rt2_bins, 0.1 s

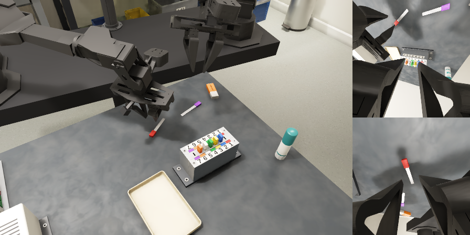R 437 -22 57, -10 21 -97, -75 -66 -7, 30. L 453 99 184, 42 -29 -86, 21 95 -22, 24. Camera 878 -125 534, -63 25 -74, 37 93 -1

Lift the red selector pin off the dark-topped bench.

0 128 129 126 128 127 129 140 125 130 131 121 130 125 163
